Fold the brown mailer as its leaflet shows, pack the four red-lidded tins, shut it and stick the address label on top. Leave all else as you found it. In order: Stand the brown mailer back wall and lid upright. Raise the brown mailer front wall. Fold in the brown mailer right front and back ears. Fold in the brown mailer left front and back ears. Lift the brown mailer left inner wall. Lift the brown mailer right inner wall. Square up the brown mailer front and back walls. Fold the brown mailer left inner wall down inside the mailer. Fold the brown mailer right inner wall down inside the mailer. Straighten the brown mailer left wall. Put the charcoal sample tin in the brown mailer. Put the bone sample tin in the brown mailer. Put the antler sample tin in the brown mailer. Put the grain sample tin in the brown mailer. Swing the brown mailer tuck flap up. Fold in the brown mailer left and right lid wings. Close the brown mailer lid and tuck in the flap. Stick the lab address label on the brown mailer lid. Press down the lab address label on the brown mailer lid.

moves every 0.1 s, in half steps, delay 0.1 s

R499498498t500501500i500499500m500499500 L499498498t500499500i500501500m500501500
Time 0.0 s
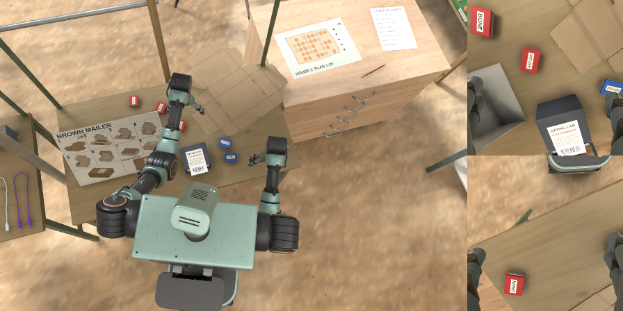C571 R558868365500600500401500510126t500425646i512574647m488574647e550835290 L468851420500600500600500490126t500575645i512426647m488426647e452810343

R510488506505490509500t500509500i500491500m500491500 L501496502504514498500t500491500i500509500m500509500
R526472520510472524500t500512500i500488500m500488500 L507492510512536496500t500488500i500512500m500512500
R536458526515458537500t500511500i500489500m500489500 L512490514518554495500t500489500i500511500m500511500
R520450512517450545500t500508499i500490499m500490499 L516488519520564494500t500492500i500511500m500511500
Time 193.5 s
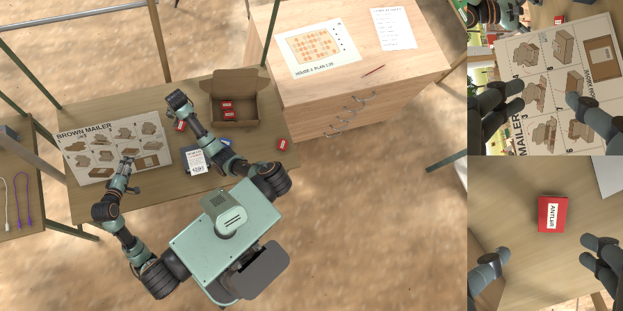C571 R461878423503599513402500520075t500453645i512546647m488546647e510847361 L416837353517549585485587453044t500531645i512470647m488470646e439864256

hold
hold
hold
hold
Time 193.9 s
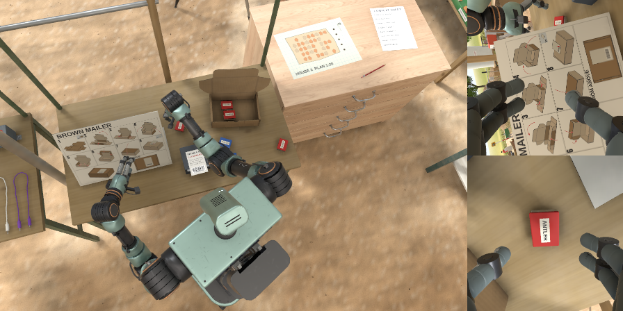C571 R459879422503599511403500526075t500453645i512546647m488546647e509846360 L417837352517549585485587453044t500531645i512470647m488470646e439864256

hold
R502500499498500501500
hold
R502498499
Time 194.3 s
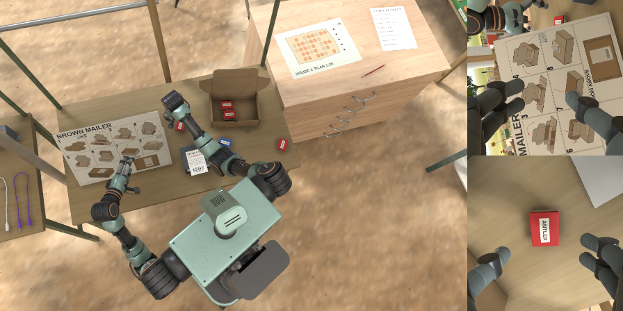C571 R459879422503599510403500525075t500453645i512546647m488546647e509846360 L416837353517549585485587453044t500531645i512470647m488470646e439864256

hold
Ri500499500m500499500
R501512497t500508500i500490500m500491500
R502530499t500511500i500488500m500489500
R504544498t500511500i500488500m500489500
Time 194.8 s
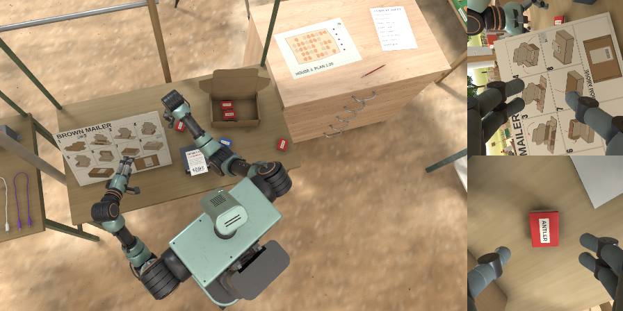C571 R459881422503599510403500526067t500457645i512541647m488541647e509847360 L416837353517549585485587453044t500531645i512470647m488470646e439864256

R504546500t500512500i500488500m500488500
R502540499t500505500i500497500m500497500
R502532499t500509498i500493498m500493498
R502528499500498500500t500504500i500495500m500495500
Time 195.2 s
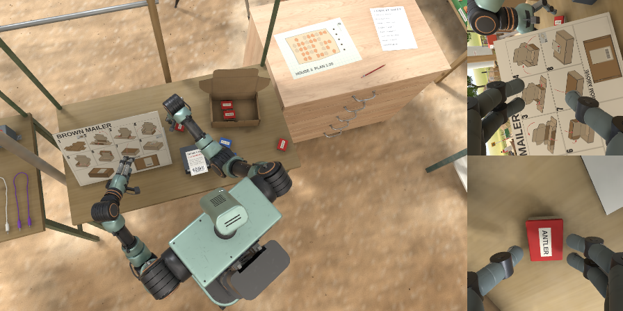C571 R459889422503599510403500526045t500468646i512530647m488531647e511848359 L417837353517549585485587453044t500531645i512470647m488470646e439864256

R504526498t500508499i500493499m500493499
R502518499t500511497i500491498m500491498
Rt500512496i500490497
R502488499t500514496i500488497m500489497
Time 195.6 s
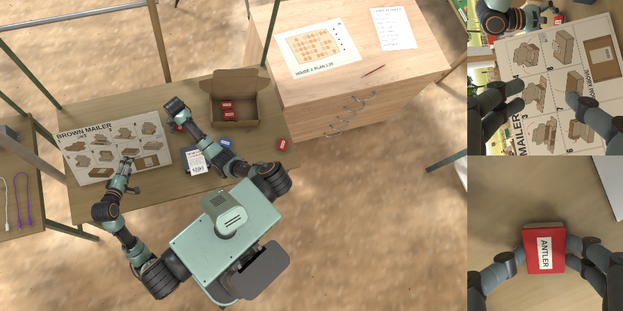C571 R459894422503599510403500525039t500472645i512527646m488528646e511849359 L417837352517549585485587453044t500531645i512470647m488470646e439864256

R502468499t500515496i500488497
R502436499505500502500t500516496i500487497m500488497
R504410498513500504500t500517495m500487497
R523408515520486503500i500486497
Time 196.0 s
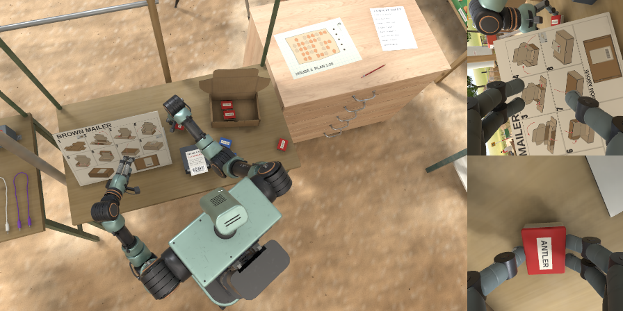C571 R459886422502599512403499525038t500472645i512527646m488527646e510849358 L416837353517549585485587453044t500531645i512470647m488470646e439864256

R553424540524466499500t500517495
R583448560521456493500
R601468565514458493500t500516495
R614480555503472494500i500487496m500488497
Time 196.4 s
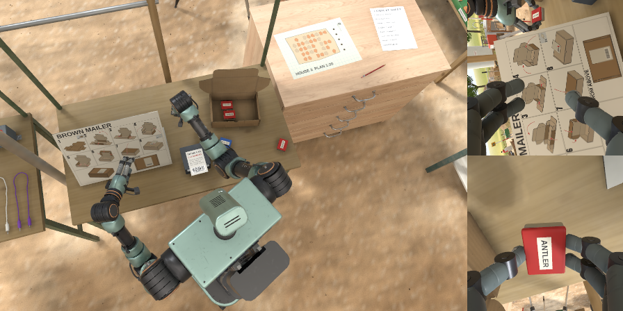C571 R471872431499596527400498502038t500472645i512527646m488527646e521852363 L416837352517549585485587453044t500531645i512470647m488470646e439864256

R624490544495486496500t500515496i500487497
R628492535490498498500
R628494530488500499500
R629494532486502498500i500488497m500489498
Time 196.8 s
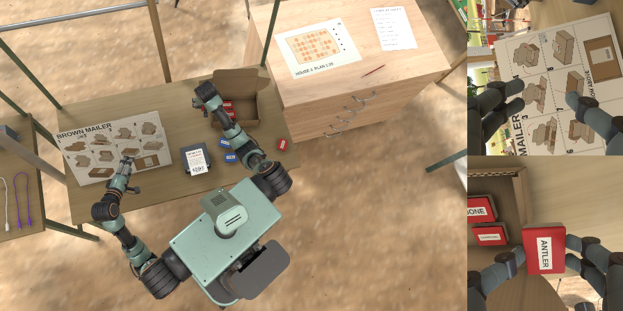C571 R492870439498597524400500492038t500472645i512527646m488527646e539852372 L417837353517549585485587453044t500531645i512470647m488470646e439864256

R629496532486500498500t500515496
R627498531486500498500t500514496
R621500529488500499500
R594522525491500500500
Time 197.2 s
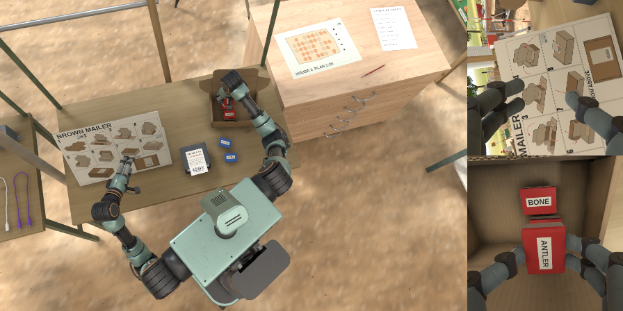C571 R518870445499599515400500492038t500472645i512527646m488527647e567842381 L417837353517549585485587453044t500531645i512470647m488470646e439864256

R557552518494500501500t500513496i500489497m500490497
R524572512497500499500
R508576507
R502564504
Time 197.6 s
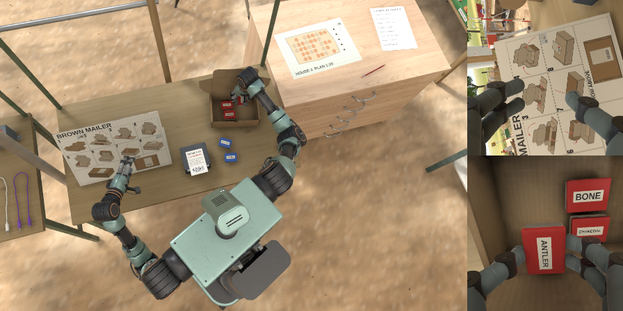C571 R532881450499600510400500493038t500472645i512527646m488527646e578839380 L417837353517549585485587453044t500531645i512470647m488470646e439864256

R502550499t500514496m500490498
R501534497
R500532496
R501520497
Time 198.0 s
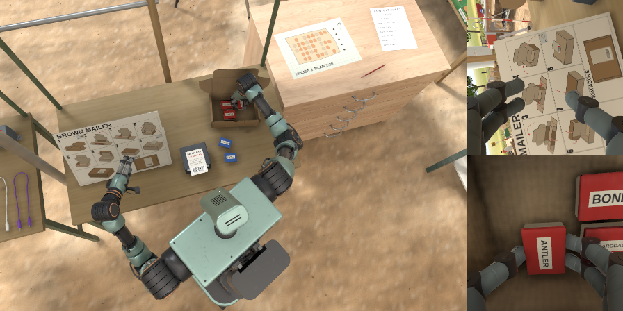C571 R533891451499599510400500493038t500472645i512527646m488527646e576842379 L417837353517549585485587453044t500531645i512470647m488470646e439864256

R501508497
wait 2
Rt500512497i500490498m500491498
Rt500506499i500495499m500496499
Rt500499500i500501500m500501500
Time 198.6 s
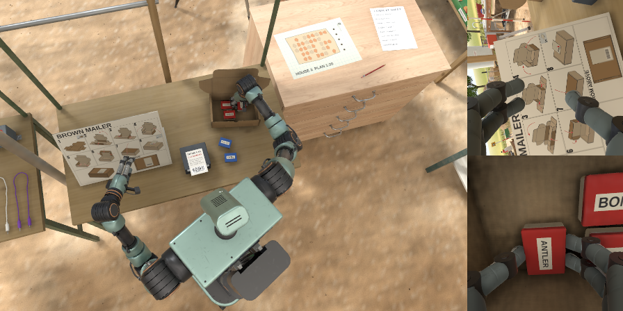C571 R533893451499599511400500492039t500471645i512528646m488528646e576842378 L417837353517549585485587453044t500531645i512470647m488470646e439864256

Rt500498500i500502500m500502500
Rt500497500i500503500m500503500
R501500497t500496500i500504500m500504500
Rt500490500i500511500m500509500
Rt500484500i500522500m500516500
Ri500523499
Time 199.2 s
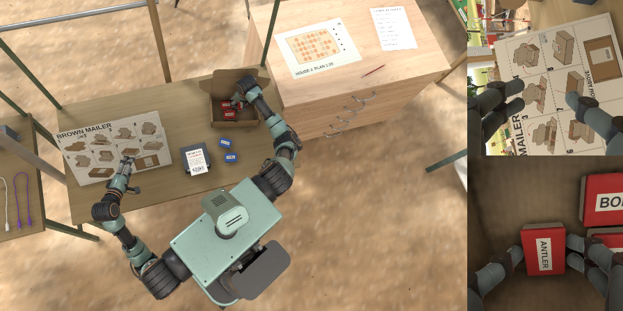C571 R533894451499599510400500492049t500466645i512531646m488533647e576842378 L417837353517549585485587453044t500531645i512470647m488470646e439864256

Rt500490500i500517499
Rt500494500i500503500m500504500
Rt500495500i500497501
Ri500495501
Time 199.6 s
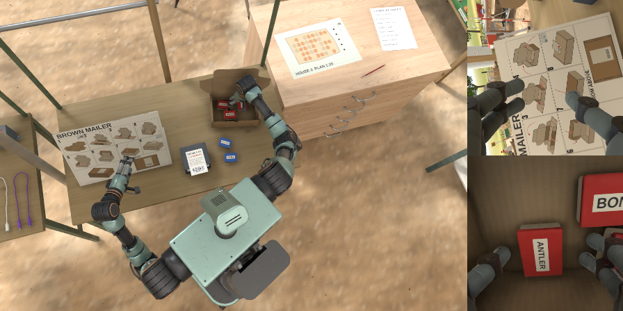C571 R533894451499599510400500493080t500452645i512551646m488546647e576843378 L417837353517549585485587453044t500531645i512470647m488470646e439864256

hold
R499496498
R499484498t500501500
R501468497
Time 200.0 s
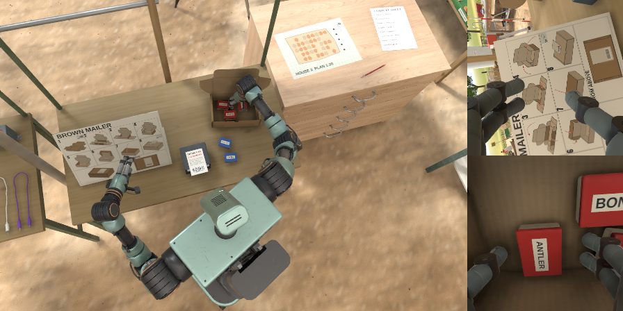C571 R533894451500599510400500493081t500449645i512548647m488546647e576843378 L417837353517549585485587453044t500531645i512470647m488470646e439864256

R501446497t500502500
R501432497t500502500
R500420496
R500412491
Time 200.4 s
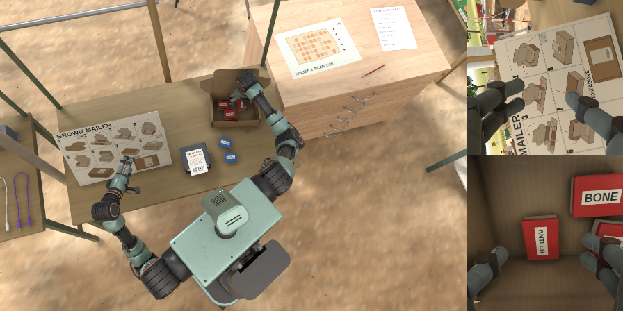C571 R533885451499599510400500493079t500451645i512548647m488546647e578839380 L417837353517549585485587453044t500531645i512470647m488470646e439864256

R497414468500502500500
R491420439500504500500
R488448412498508501500
R484478391498510501500
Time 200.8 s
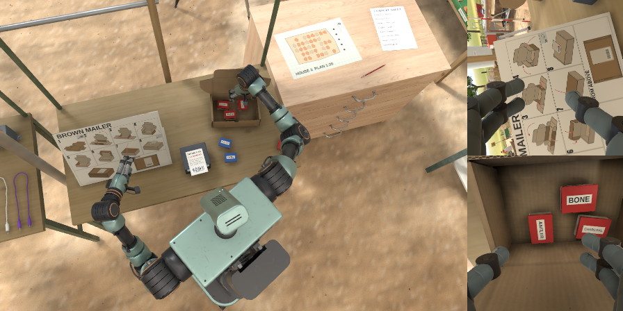C571 R532868445500599511400500494078t500451645i512548647m488546647e584833383 L417837353517549585485587453044t500531645i512470647m488470646e439864256

R480512384498510501500
R480536388498510501500
R482558397498510501500
R483570407498508501500
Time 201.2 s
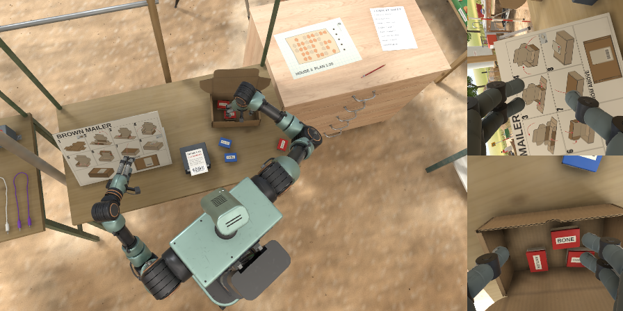C571 R528868423500599511400500501078t500451645i512548647m488546647e593831377 L417837353517549585485587453044t500531645i512470647m488470646e439864256

R488556434500506500500
R495526469
hold
hold
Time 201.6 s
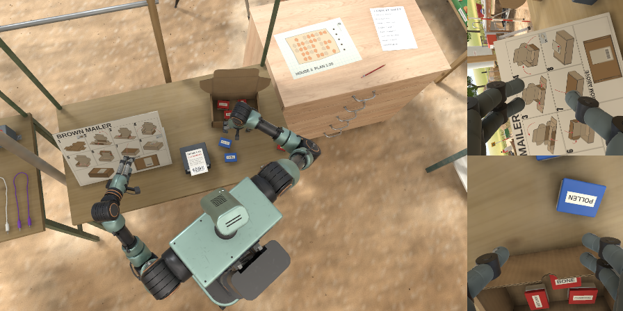C571 R525879410501599511400500505078t500451645i512548647m488546647e593840368 L417837353517549585485587453044t500531645i512470647m488470646e439864256

hold
R501498497 B498498494
B493494479
B486488460
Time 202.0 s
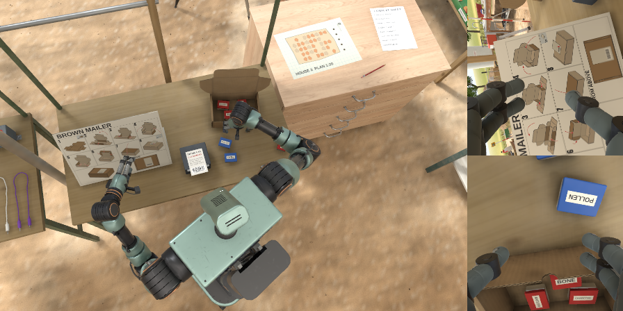C571 R526879411501599511400500506078t500452645i512548647m488546647e594840368 L417837353517549585485587453044t500531645i512470647m488470646e439864257

B481484444
B478481437
B478481436
B480483442
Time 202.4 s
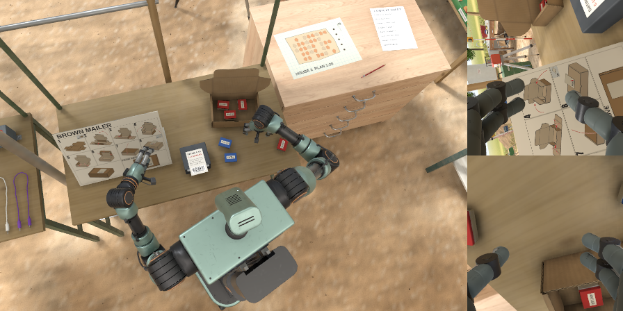C571 R554879406502599510402500519078t500452645i512548647m488546647e615840355 L438837365529549582478587456044t500531645i512470647m488470646e446864266

B485487455
B491492471
hold
hold
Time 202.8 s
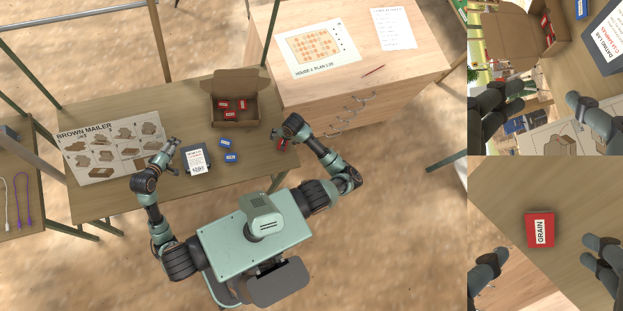C571 R581879398503599510405500532078t500452645i512547647m488546647e634840339 L460837373539549578472587459044t500531645i512470647m488470646e454864274

hold
hold
hold
hold
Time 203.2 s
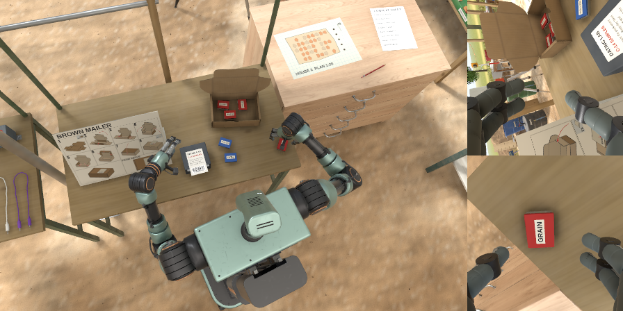C571 R580879399504599510405500532078t500452645i512547647m488546647e634840339 L459837373540549577472587459044t500531645i512470647m488470646e454864274

hold
hold
hold
hold
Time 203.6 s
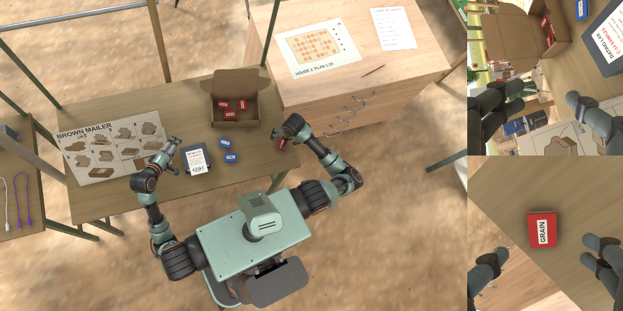C571 R580879399504599510405500532078t500452645i512547647m488546647e634840339 L460837373540549577472587459044t500531645i512470647m488470646e455864274

R503516496t500503500i500497500m500497500
R505536497t500511500i500489500m500488500
R505546497t500511500i500489500
R505544497t500510500i500488500m500488500
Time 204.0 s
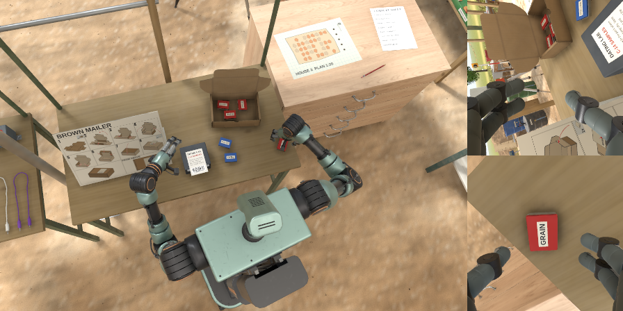C571 R581883399504599510405500533072t500455645i512544647m488543647e633842337 L460837373540549577472587459044t500531645i512470647m488470646e455864274

R503538496t500511500i500488500m500488500
R500530496t500508500i500492500m500498500
R499526498t500508499i500494499m500494499
R499524498t500503500m500496500
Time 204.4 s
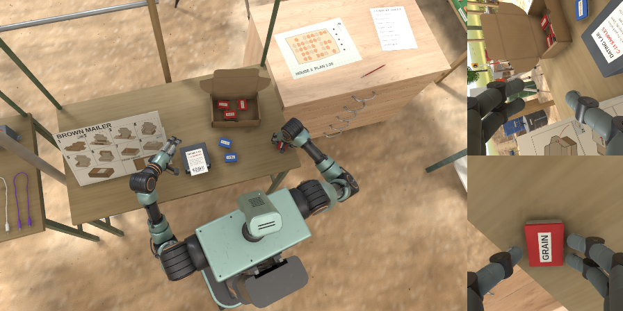C571 R581892398504599510405500532044t500469645i512530647m488530647e630846333 L460837373540549577472587459044t500531645i512470647m488470646e455864274

R501514497t500506499i500495499m500494499
R501500497t500514496i500488497m500489497
R501480497t500522492i500482495m500483495
R499458498t500520493i500485496m500485496
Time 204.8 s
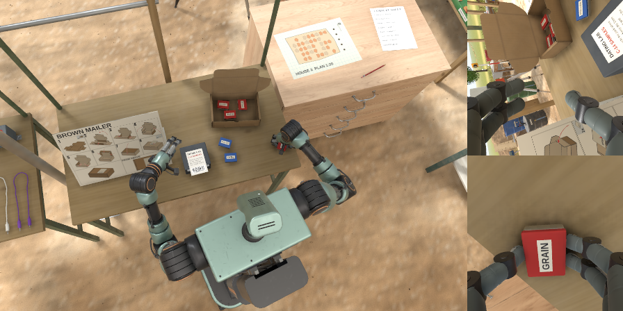C571 R581894398504599510405500532038t500472645i512527646m488527646e630847332 L460837373540549577472587459044t500531645i512470647m488470646e455864274

R500430500t500519494i500485496m500485496
R495414503t500518495i500486497m500486497
R475424526505496502500t500517495
R452446554511490503500t500516495i500487497m500487497
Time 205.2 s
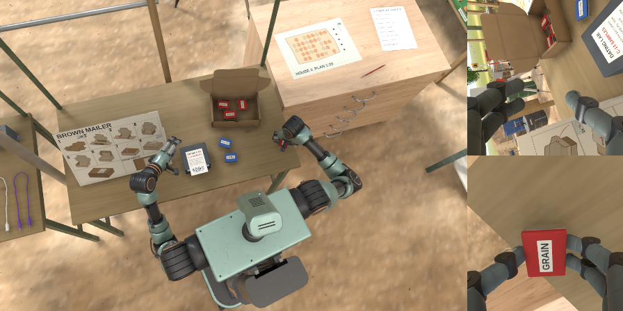C571 R581882399504599510405500532037t500473645i512527646m488527646e634841338 L460837373540549577472587459044t500531645i512470647m488470646e455864274

R428470574512484505500
R414486576513480504500t500515496i500488497m500488497
R403490573513478502500t500514496
R400488568512476501500i500489497m500489497
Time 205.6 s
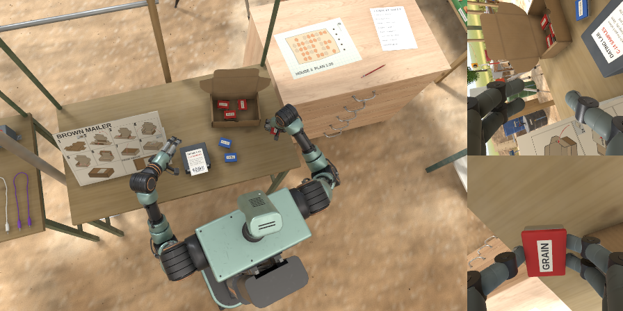C571 R568875413499598518403495523037t500473645i512527646m488527646e612852345 L460837373539550577472587459044t500531645i512470647m488470646e455864274

R396484561512474501500t500513496
R392482556509474500500
R390484548506474499500
R403494539503476496500i500490498
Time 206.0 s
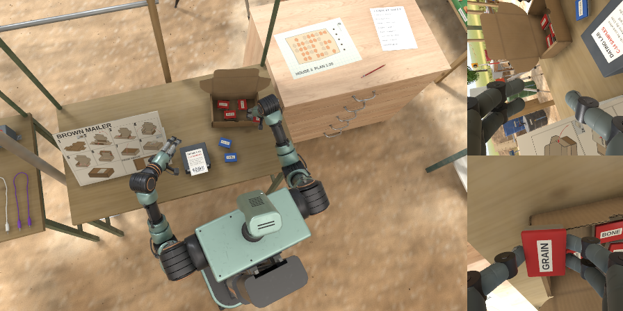C571 R547873426494597524400493505038t500472645i512527646m488527646e581856351 L460837373539549577472587459044t500531645i512470647m488470646e455864274

R441524529495484494500
R481556516485492492500
R506574511482498491500
R509570509483500493500
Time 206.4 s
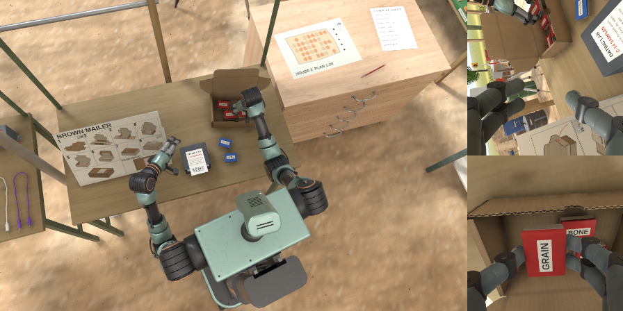C571 R533877433496598518400497493038t500472645i512527646m488527646e566852356 L459837373540549577472587459044t500531645i512470647m488470646e455864274

R506554503
R503540501
R501532497500500500500
R501528497
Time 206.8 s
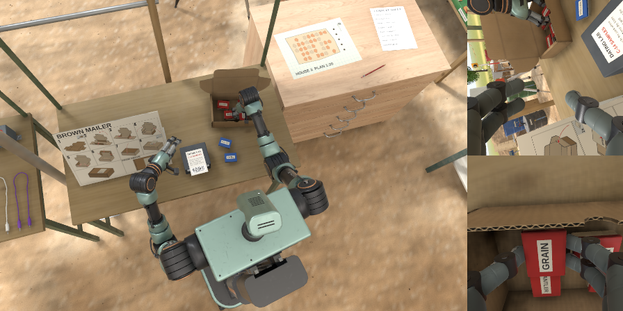C571 R534890434499599511400500493038t500472645i512527646m488527646e566851357 L460837373540549577472587459044t500531645i512470647m488470646e455864274

R501516497
hold
hold
hold
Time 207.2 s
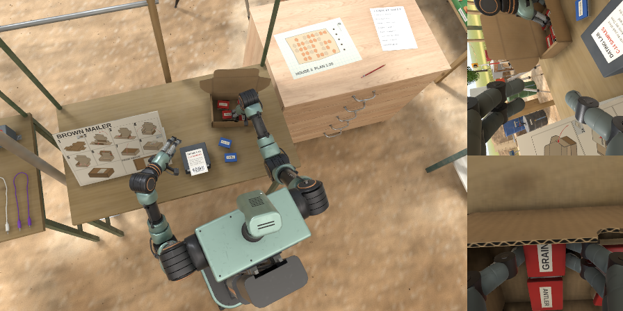C571 R534894434499599510400500493038t500472645i512527646m488527646e566851356 L460837373540549577472587459044t500531645i512470647m488470646e455864274

R501498497
hold
R501498497
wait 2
Rt500507499i500495499m500495499
Rt500501500i500499500m500499500
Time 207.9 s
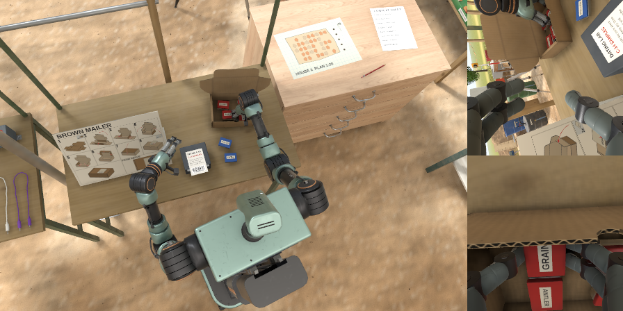C571 R534894434499599510400500493038t500472645i512527646m488527646e566851356 L460837373540549577472587459044t500531645i512470647m488470646e455864274

Rt500499500i500501500m500501500
Rt500498500i500503500m500503500
Rt500497500i500504500m500504500
Rt500495500i500506500m500505500
Ri500504500
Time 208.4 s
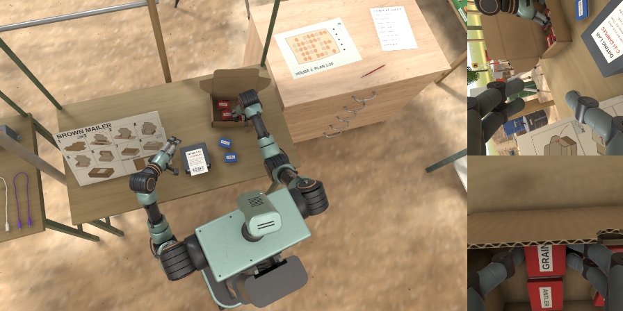C571 R534894434499599510400500493045t500469645i512530647m488531647e566851356 L460837373540549577472587459044t500531645i512470647m488470646e455864274

hold
hold
hold
R501492497
R501482497
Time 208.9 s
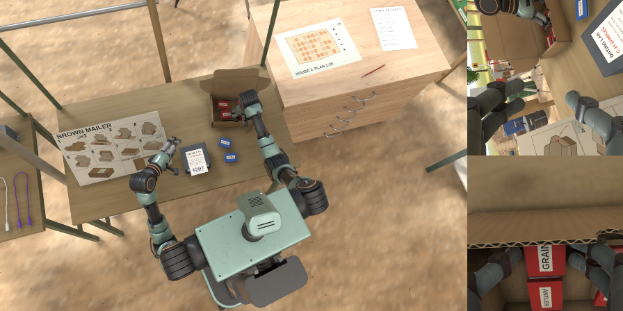C571 R534894434499599510400500493051t500465645i512533647m488533647e566851356 L460837373540549577472587459044t500531645i512470647m488470646e455864274

R501468497
R501454497
R501440497503500501500
R500430496509500504500
